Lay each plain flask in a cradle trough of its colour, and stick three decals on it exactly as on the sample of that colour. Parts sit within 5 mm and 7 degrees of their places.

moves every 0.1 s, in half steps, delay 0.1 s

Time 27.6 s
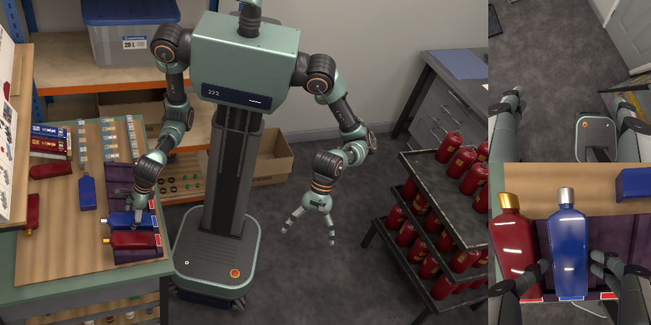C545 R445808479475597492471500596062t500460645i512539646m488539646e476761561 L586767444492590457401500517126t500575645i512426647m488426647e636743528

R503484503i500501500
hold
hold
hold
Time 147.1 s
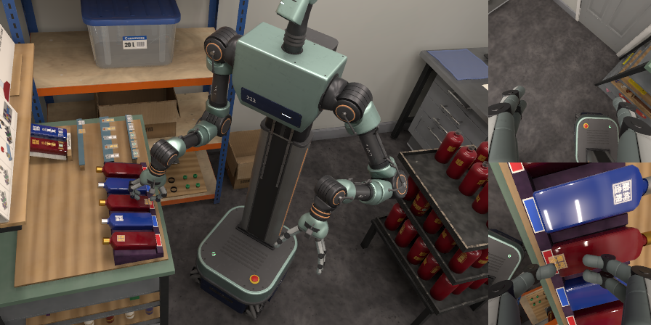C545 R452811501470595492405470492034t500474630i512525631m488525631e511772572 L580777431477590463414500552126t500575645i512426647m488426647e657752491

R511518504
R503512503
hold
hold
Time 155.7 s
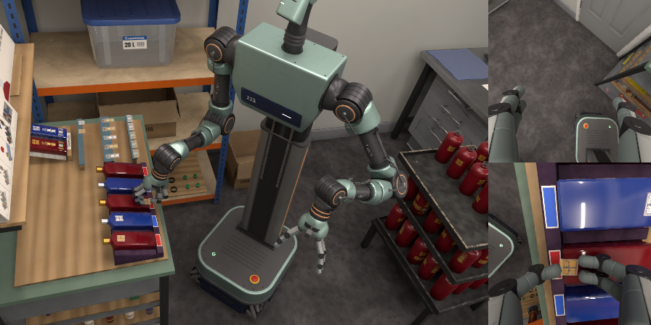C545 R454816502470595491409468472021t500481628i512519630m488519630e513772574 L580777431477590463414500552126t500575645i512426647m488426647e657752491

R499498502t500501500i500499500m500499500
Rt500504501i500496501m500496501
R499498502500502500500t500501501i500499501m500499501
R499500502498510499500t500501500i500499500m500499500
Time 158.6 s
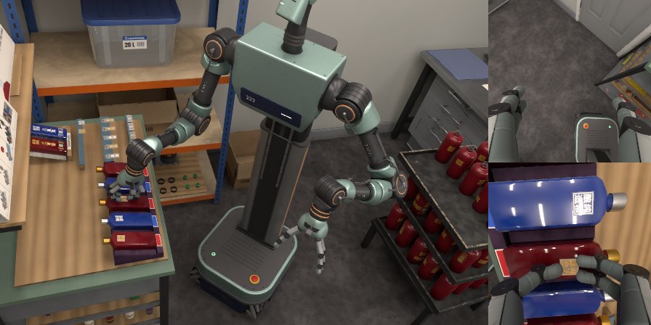C545 R433808497472596492408471473017t500482629i512517630m488516630e490769569 L580777431477590463414500552126t500575645i512426647m488426647e657752491

R480502497500498500500
R487504500
hold
hold
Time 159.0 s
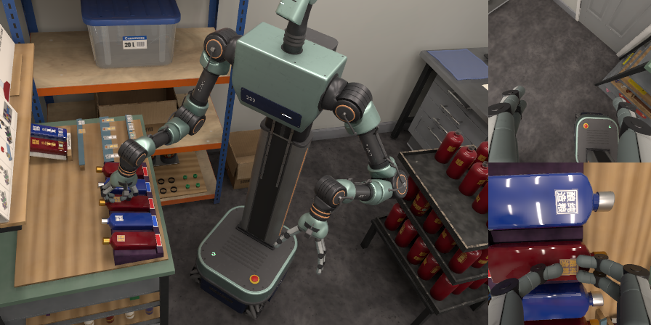C545 R428809496473596492408472471017t500482629i512517630m488516630e485768567 L580777431477590463414500552126t500575645i512426647m488426647e657752491

R500498500
hold
Ri500499500
Rt500500499i500500499m500501500
R499498502t500498500i500502500m500502500
R497498501t500496500i500503500m500504500
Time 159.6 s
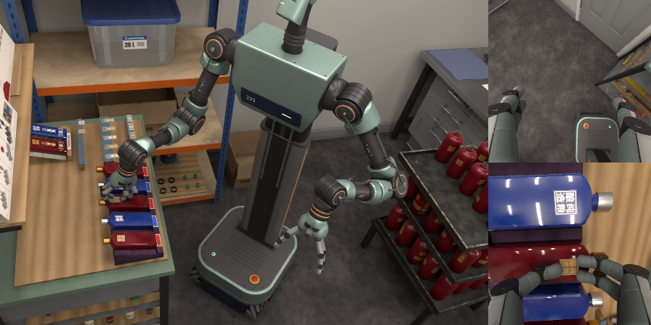C545 R428809495473596492409472471017t500483629i512517631m488516631e485768567 L580777431477590463415500552126t500575645i512426647m488426647e657752491

Ri500503500
R499496502499500504500
R501496503497500509500
R503496503494500519500
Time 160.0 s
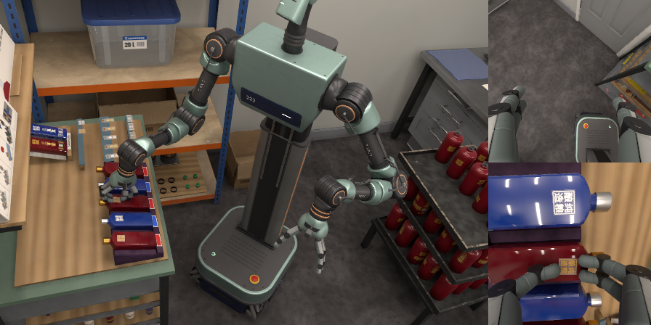C545 R428809495472596492409471471024t500479629i512520630m488520631e485768567 L580777431477590463414500552126t500575645i512426647m488426647e657752491

R503496503492500523500
R503496503495500515500
hold
R499498502499500502500
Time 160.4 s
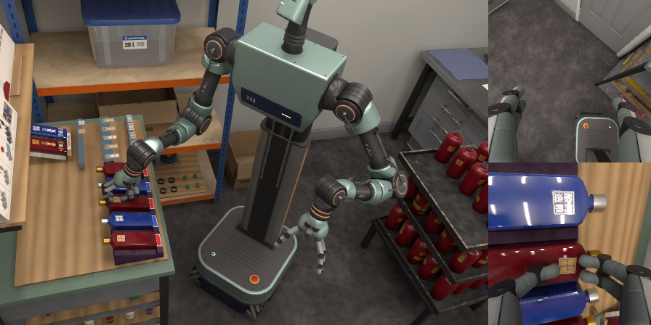C545 R428808495460591488413458473024t500479629i512520630m488520631e491770570 L580777431477590463414500552126t500575645i512426647m488426647e657752491

hold
hold
R499498504
R497498508
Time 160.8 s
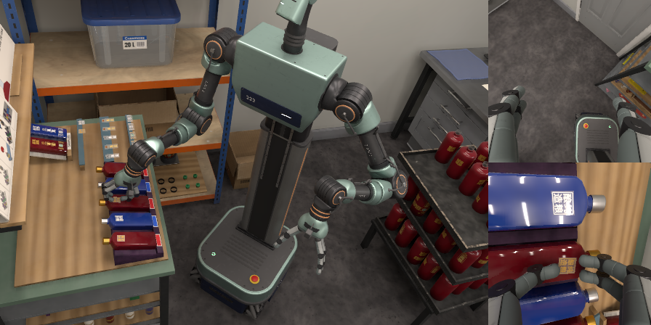C545 R428808495460591488414458473024t500479629i512520630m488520631e491770570 L580777431477590463414500552126t500575645i512426647m488426647e657752491

hold
hold
hold
R501500503t500506500i500495500m500495500
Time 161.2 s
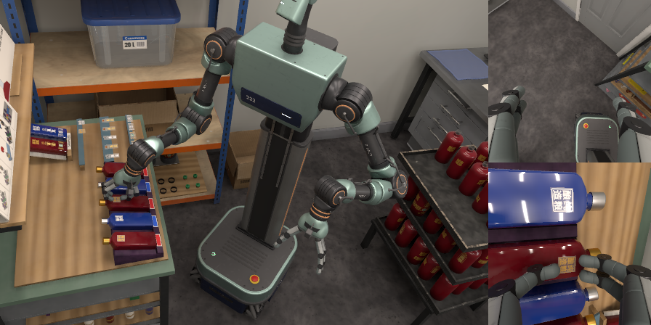C545 R428808496460591488414458473024t500479629i512520630m488520631e491770571 L580777431477590463415500552126t500575645i512426647m488426647e657752491

R503502503
R506504506m500495500
R506504506t500503500i500495500m500495500
R504502506501500496500
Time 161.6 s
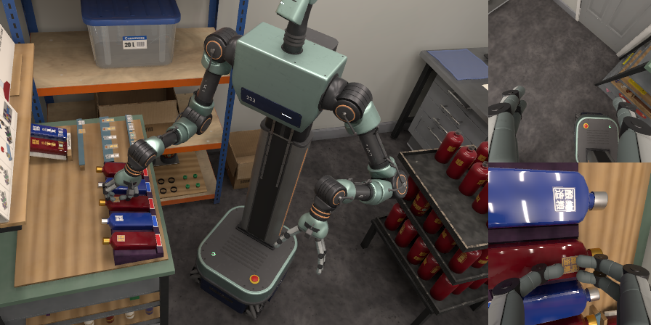C545 R428808496460591488414458473015t500484629i512516630m488516631e492770571 L580777431477590463415500552126t500575645i512426647m488426647e657752491

R504502506503500491500t500497501i500500501m500499500
R501500503505500485500t500502499i500498499m500497499
R499500502508500477500t500506497i500494497m500494497
R497500501508500475500t500510495i500491496m500491496
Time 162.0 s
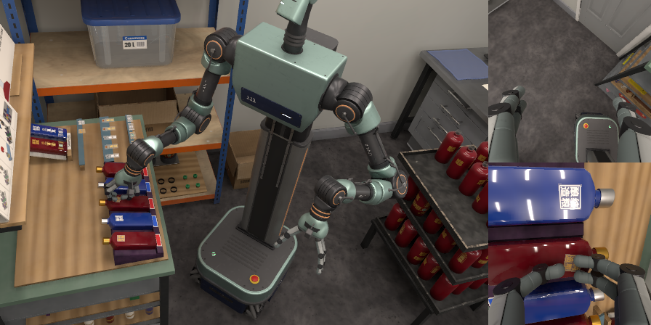C545 R429809497465593490411464472011t500485629i512513631m488513631e489769571 L580777431477590463415500552126t500575645i512426647m488426647e657752491

R497500501506500477500t500507497i500494498m500494498
R499500502503500486500t500501500i500499501m500499501
Rt500499501
Rt500499501m500501502
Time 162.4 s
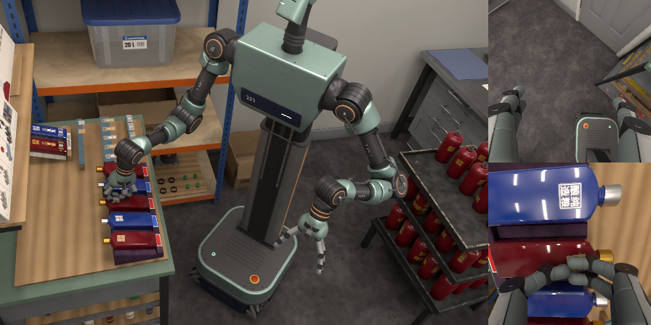C545 R429810497479598494407478471000t500492627i512506627m488505627e482767568 L580777431477590463414500552126t500575645i512426647m488426647e657752491

Rt500498501i500504502m500505502
Rt500497501i500505502
R499500502497500509500
R501498503493500521500t500497502i500504503m500505502
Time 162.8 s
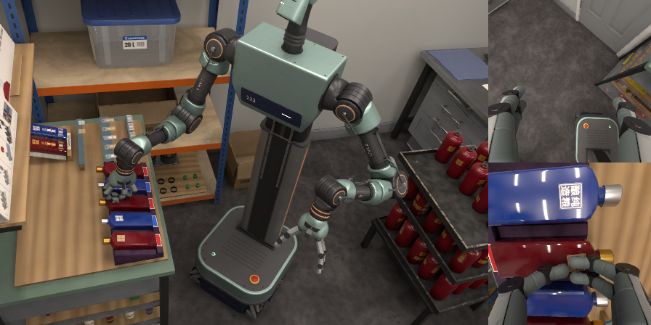C545 R429809497480598494407479471000t500491628i512508628m488507629e482767568 L580777431477590463415500552126t500575645i512426647m488426647e657752491

R504496501492500523500t500498501i500504502
R504496501496500520500m500502501
R504498501496500511500i500501500
R503500503
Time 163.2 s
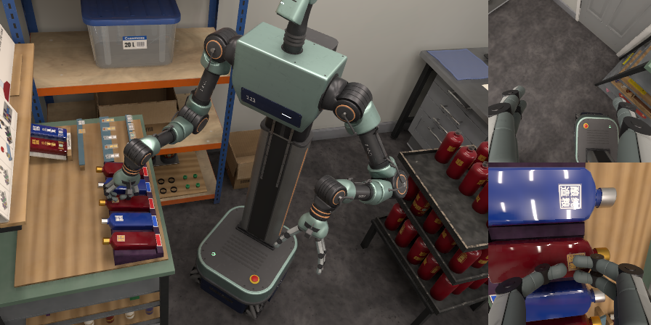C545 R429809497466593490411464472008t500487629i512513631m488512631e489769570 L580777431477590463414500552126t500575645i512426647m488426647e657752491

Ri500499500
hold
hold
R501496503t500490502i500508500m500508500
R500494500t500488502
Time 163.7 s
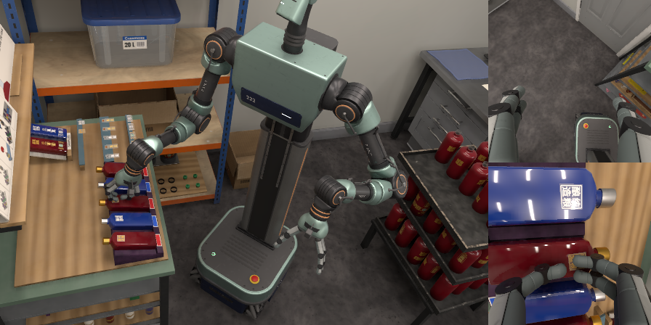C545 R430809497464593489411463472008t500487629i512512631m488512631e490770571 L580777431477590463414500552126t500575645i512426647m488426647e657752491

R492492493504496493500t500488501
R483492488506494487500t500492500
R484494491507496485500t500497499
R492498497504500487500t500503499
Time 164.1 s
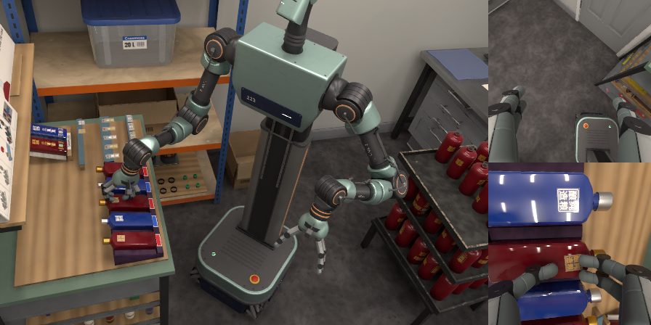C545 R428808496469595491411467469028t500475630i512520631m488520631e486768568 L580777431477590463414500552126t500575645i512426647m488426647e657752491

R499500502503500492500
Rt500504500
hold
R502498501498500499500
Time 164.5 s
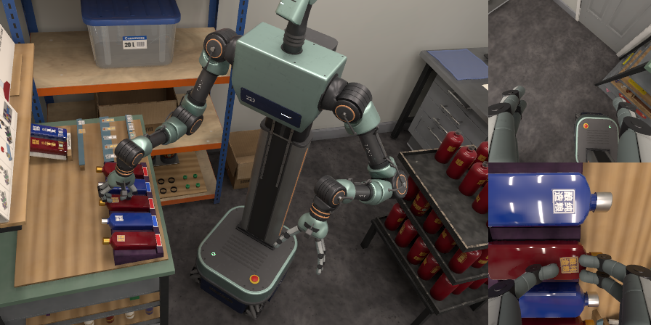C545 R427808495475597493409474468026t500477629i512520631m488520631e483767566 L580777431477590463414500552126t500575645i512426647m488426647e657752491

hold
hold
R499500504
R499502504
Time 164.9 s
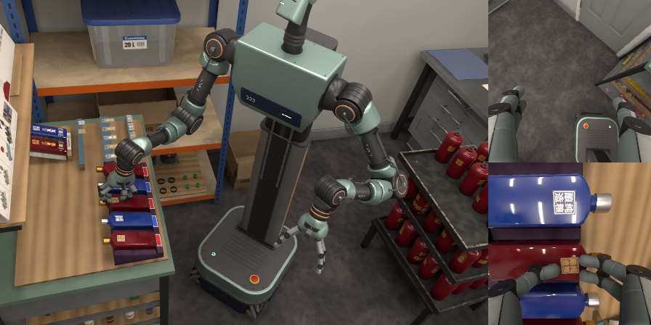C545 R427808495475597492409474468025t500478629i512520631m488520631e483767566 L580777431477590463415500552126t500575645i512426647m488426647e657752491

R499502502
R499502502
R501502503
R503502503
hold
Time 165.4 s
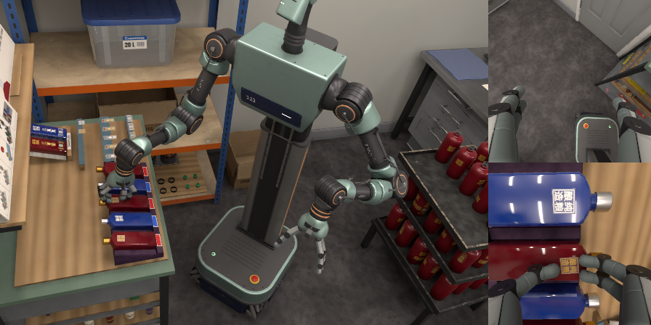C545 R427809495475597492409474468025t500479629i512520631m488520631e483767567 L580777431477590463415500552126t500575645i512426647m488426647e657752491

R503502503
R503502503
R503502503
hold
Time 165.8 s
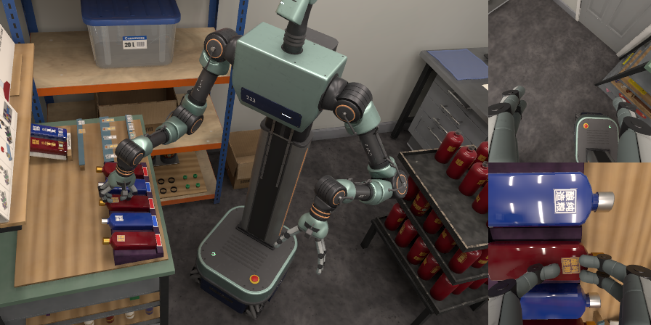C545 R428809496475596492409474468025t500479629i512520631m488520631e483767567 L580777431477590463415500552126t500575645i512426647m488426647e657752491

hold
R503502503t500499501
hold
R505504504
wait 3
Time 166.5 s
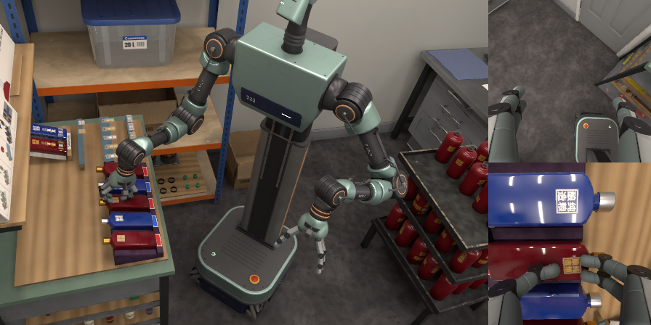C545 R428809496475596492409474468026t500479630i512521631m488522631e483767567 L580777431477590463414500552126t500575645i512426647m488426647e657752491

R505504504m500498499
R507506504
hold
Ri500499500
Rt500498501m500500501
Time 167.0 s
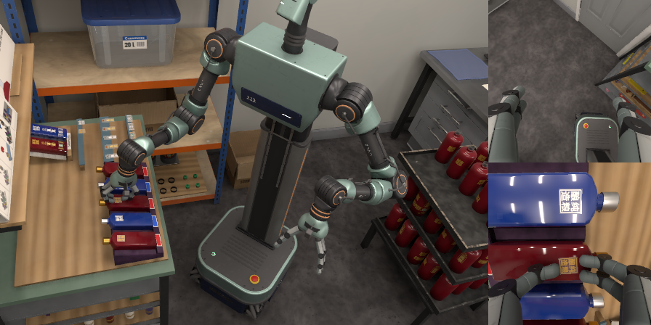C545 R429809496475596492409474468024t500479629i512521630m488520630e484767567 L580777431477590463414500552126t500575645i512426647m488426647e657752491

hold
Rt500498501
R499502502501504498500
R499500502501508498500
R497500501498508499500m500501501
R497500501498508499500i500501501
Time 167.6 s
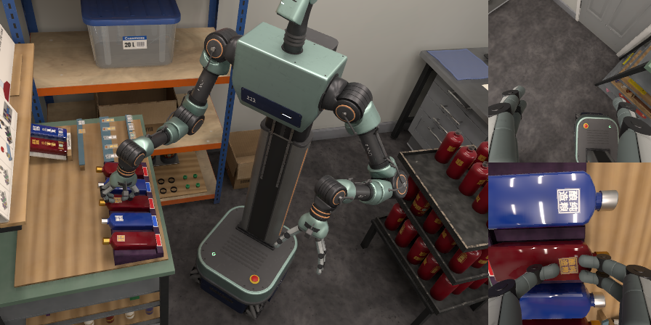C545 R429809496476597493408475472025t500478629i512520630m488520630e484767567 L580777431477590463414500552126t500575645i512426647m488426647e657752491

R497500503498506499500
R496500501i500501500
R496500501
R496500501m500502500
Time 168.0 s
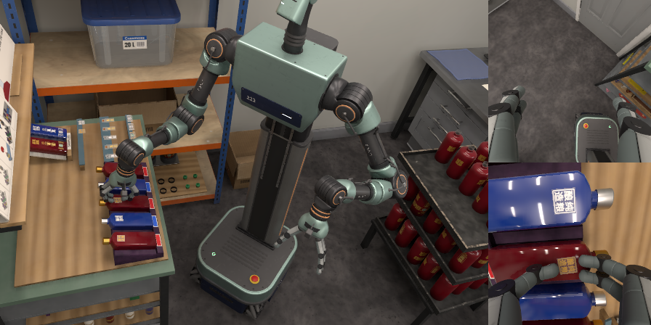C545 R429809496476597493407475475026t500477630i512520630m488520631e483767567 L580777431477590463414500552126t500575645i512426647m488426647e657752491

hold
Rt500501500
R497500501
hold
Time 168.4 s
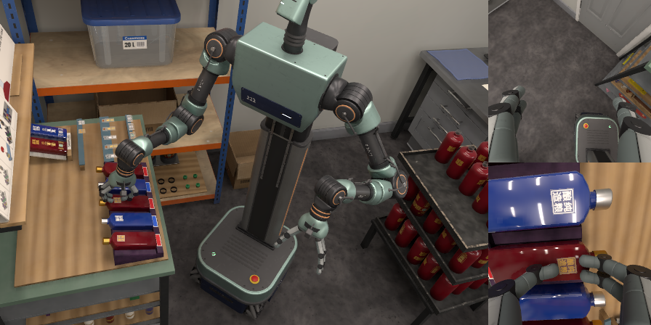C545 R428809496476597493407475475026t500478630i512520630m488521630e483767567 L580777431477590463415500552126t500575645i512426647m488426647e657752491

Rm500500501
hold
hold
hold
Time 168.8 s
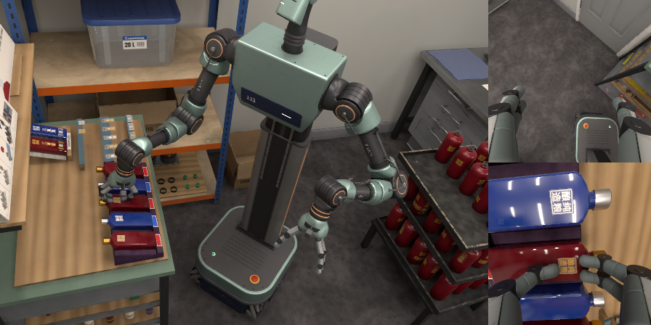C545 R428809496476597493407475475025t500478629i512520630m488521630e483767566 L580777431477590463414500552126t500575645i512426647m488426647e657752491

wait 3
R501500503
hold
R503500503
Rm500500501
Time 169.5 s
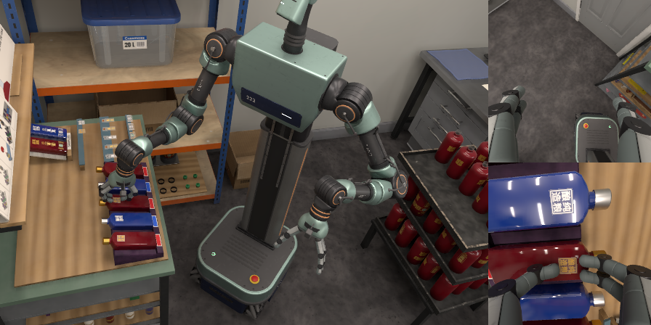C545 R428809496475597493407475475025t500478629i512520630m488521631e483767566 L580777431477590463414500552126t500575645i512426647m488426647e657752491

hold
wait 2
R501498503499500502500
R501494503498500506500
R499490502496500511500
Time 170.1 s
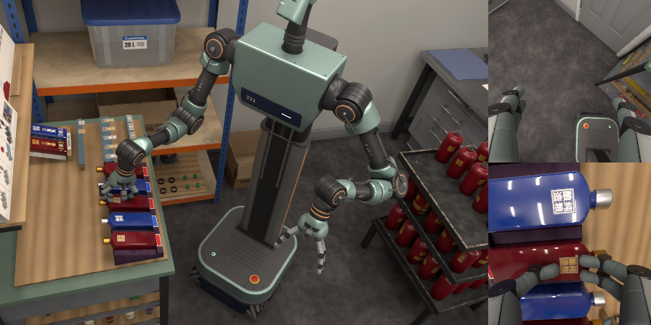C545 R428809496475597493407474475025t500478630i512520630m488521631e484767567 L580777431477590463415500552126t500575645i512426647m488426647e657752491

R490486499496500513500m500499499
R482486496496500513500
R478490495496500511500m500500499
R480494496497500509500
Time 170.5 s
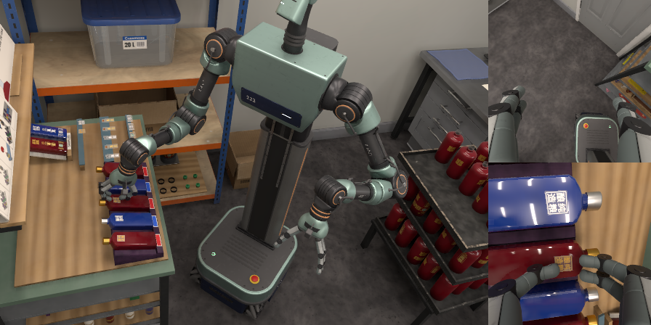C545 R426807495467594490409466476025t500478630i512520630m488520631e485768568 L580777431477590463414500552126t500575645i512426647m488426647e657752491

R486500497
R494506500
R497508501499500502500
R499508502
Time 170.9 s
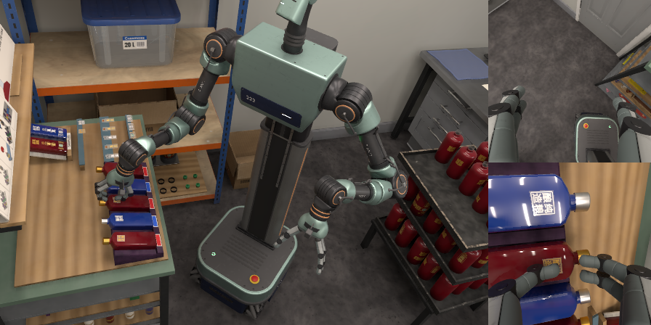C545 R423807494463592489411462476025t500478630i512520630m488521630e485768568 L580777431477590463415500552126t500575645i512426647m488426647e657752491

R499508502
hold
R497506501
Rt500498502
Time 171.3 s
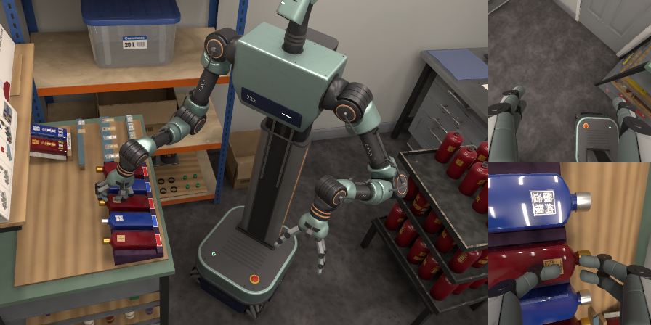C545 R423807494463592489411461476024t500480628i512520630m488521630e485768568 L580777431477590463415500552126t500575645i512426647m488426647e657753491

R499498502
R503488503t500498503
R509482505501500496500t500498503
R518480508503500492500t500499500
R522480509503500491500t500501499
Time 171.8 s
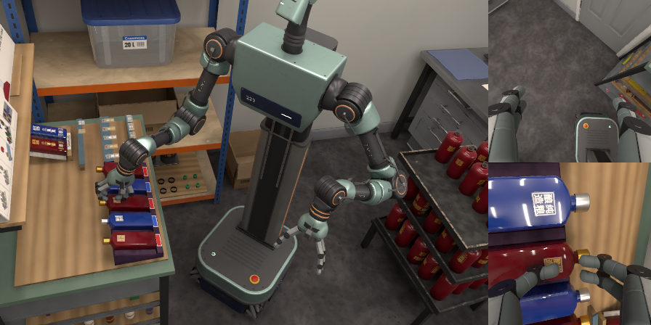C545 R424806494464593489411462476026t500478631i512520630m488521630e485768568 L580777431477590463414500552126t500575645i512426647m488426647e657753491

R521484507504500489500
R511490504
R504496501499500496500
hold
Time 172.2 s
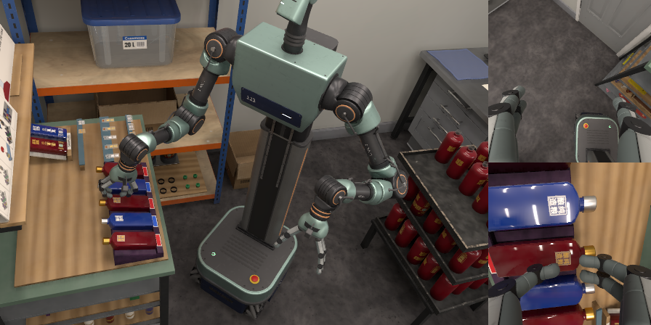C545 R428803496470595492408469475025t500478630i512520630m488521630e484768567 L580777431477590463415500552126t500575645i512426647m488426647e657752491

hold
R491484522501500498500t500496500i500504500m500504500
R479468544501498496500
R458466570502494494500
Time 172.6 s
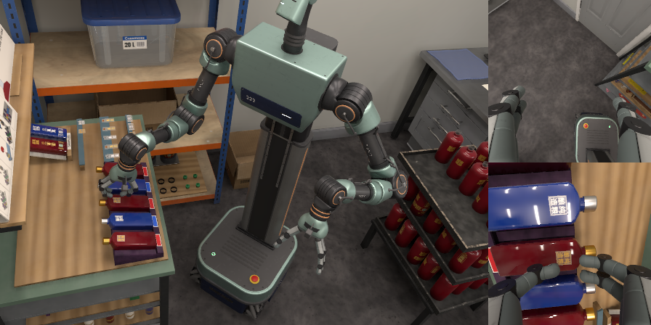C545 R428803496471595491408470475025t500478630i512521630m488521630e483767568 L580777431477590463414500552126t500575645i512426647m488426647e657752491

R441476588503490492500
R431484599503488491500
R429490601504488489500
R429496601504488487500
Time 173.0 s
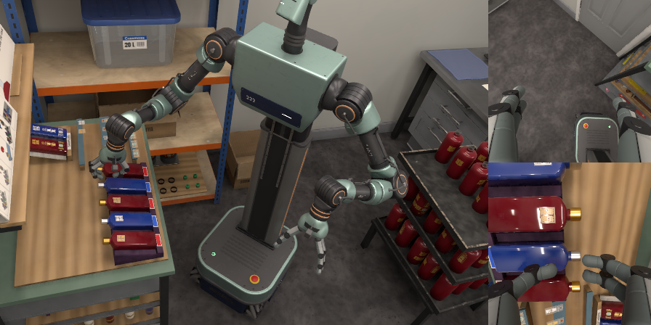C545 R418797511475597492408474470033t500475630i512524630m488524631e464757588 L580777431477590463415500552126t500575645i512426647m488426647e657752491

R427500598504486487500
R424504601504484487500
R427508598506486487500
R425512599506486489500
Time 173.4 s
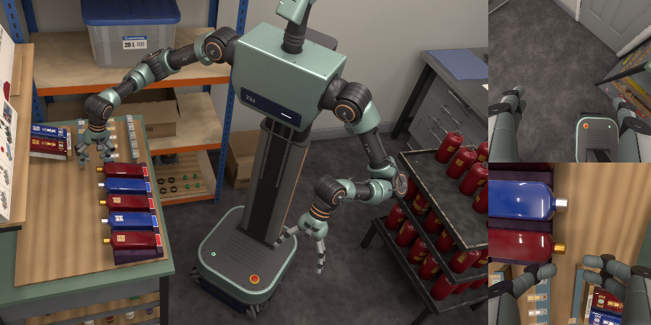C545 R402797532485599493410484460033t500475630i512524630m488525631e449737607 L580777431477590463415500552126t500575645i512426647m488426647e657752491

R428516596506488489500
R428524596505488491500
R436530586504490493500
R450536568504492495500
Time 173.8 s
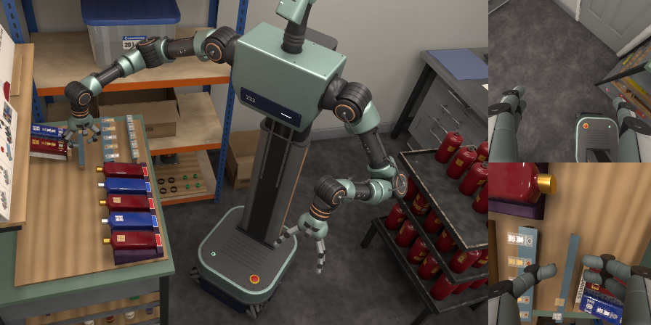C545 R384801555495600497414494450033t500475630i512524630m488525631e445727610 L580777431477590463415500552126t500575645i512426647m488426647e657752491

R468538546503494497500
R485526525
hold
hold
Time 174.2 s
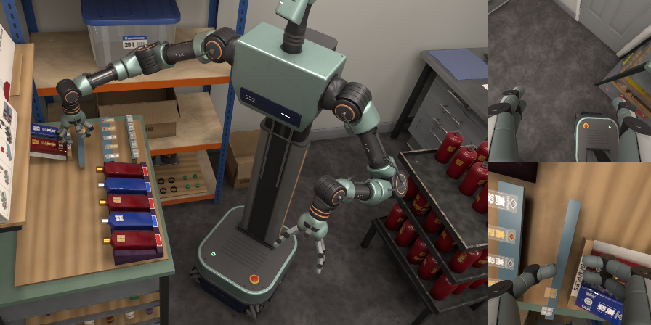C545 R376808566498600498416498446033t500475630i512524630m488525631e444731605 L580777431477590463415500552126t500575645i512426647m488426647e657752491

hold
hold
hold
hold
R504496499
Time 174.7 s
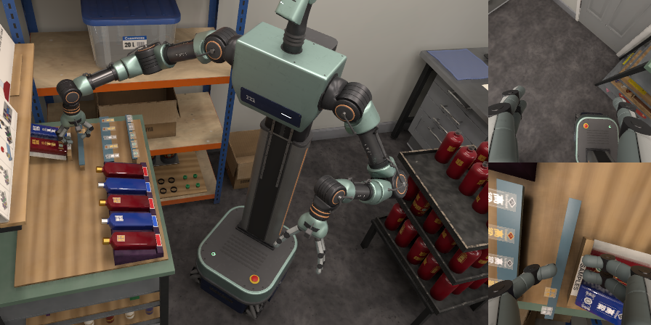C545 R376808566498600499416497446033t500475630i512524630m488525631e445731605 L580777431477590463415500552126t500575645i512426647m488426647e657752491

hold
hold
hold
B502500496
B509499482
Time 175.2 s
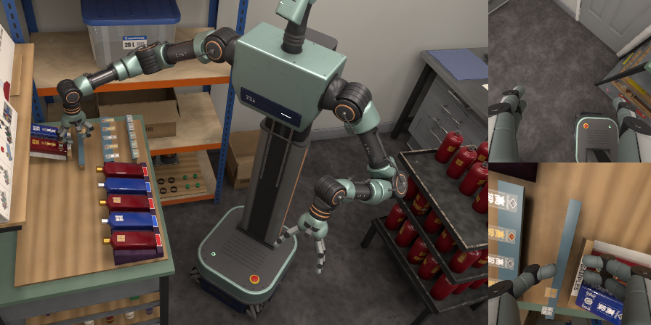C545 R376808565498600499416497446033t500475630i512524630m488525631e445731605 L580777431477590463414500552126t500575645i512426647m488426647e657752491

B519497464
B528496448
B532495440
B533494437
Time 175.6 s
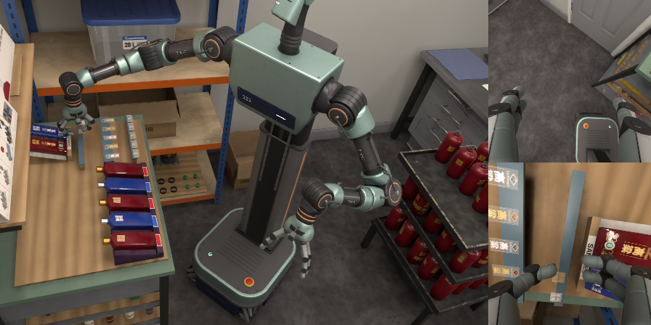C545 R374807578497600499411497454033t500475630i512524630m488525631e445731611 L564777426474590465420500560126t500575645i512426647m488426647e645752478

B530495443
B524496455
B514498471
hold
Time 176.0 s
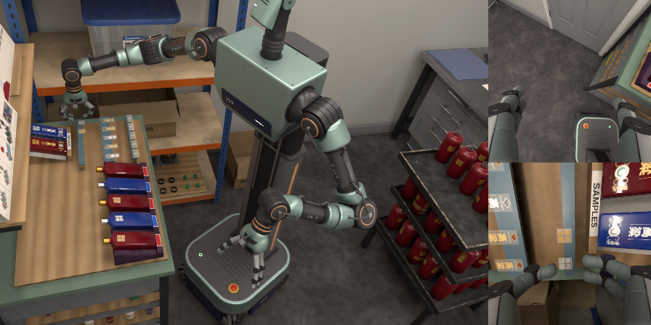C545 R369809600498600499405498470033t500475630i512524630m488525631e446731622 L531777418469590470431500572126t500575645i512426647m488426647e622752457

hold
hold
R503496499
hold
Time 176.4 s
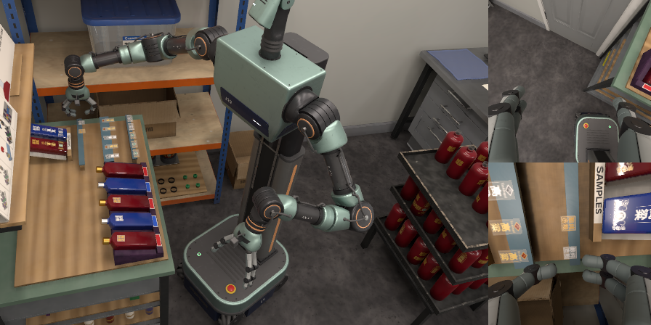C545 R370808604497600499404497472033t500475630i512524630m488525631e447731623 L529777419468590471432500574126t500575645i512426647m488426647e619752454

hold
hold
hold
hold
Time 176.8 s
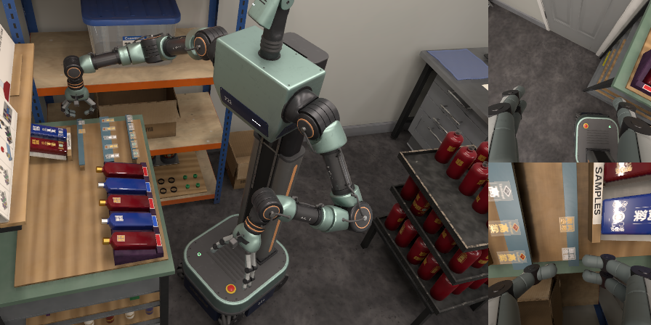C545 R369808604498600499404497472033t500475630i512524630m488525631e447731623 L528777418468590471432500573126t500575645i512426647m488426647e619753455

hold
R501512498
R497528497
R497536497
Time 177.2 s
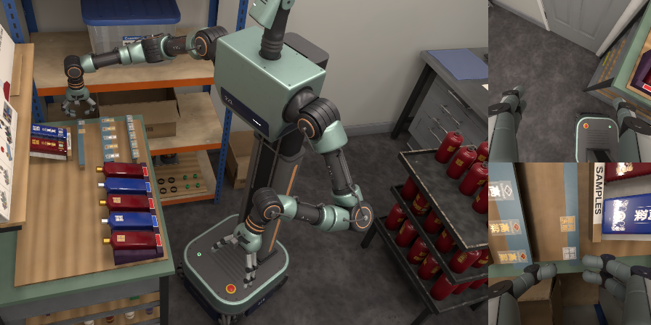C545 R370808604497600499404497472033t500475630i512524630m488525631e447732622 L528777418468590471432500574126t500575645i512426647m488426647e619752455

R499530497
R503518499
hold
R502498501
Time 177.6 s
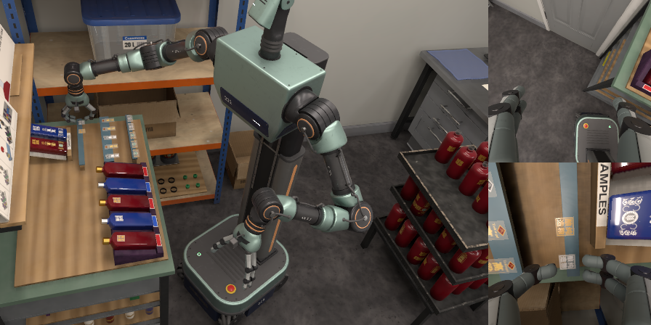C545 R369816603498600499404497472033t500475630i512524630m488525631e446736617 L528777418468590471432500573126t500575645i512426647m488426647e619752455

hold
hold
R502502501
R502508501
